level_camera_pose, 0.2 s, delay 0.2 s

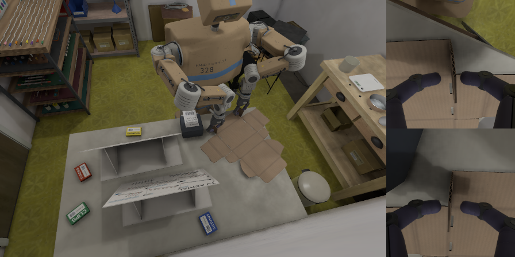R 179 944 572, 0 100 0, 79 0 61, 24, tips 0 -20 130, 0 20 131. L 346 944 699, 7 99 -8, 79 0 61, 24, tips 0 20 130, 0 -20 131. Base. Camera 973, 5 85 52, 100 -6 0
R545736393500600500579500561024t500500500i500500500 L586736425507599492579500561024t500500500i500500500 B500500500

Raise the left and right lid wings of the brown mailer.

R545736393500600500579500561012t500506500i500495500 L586736425507599492579500561013t500494500i500505500
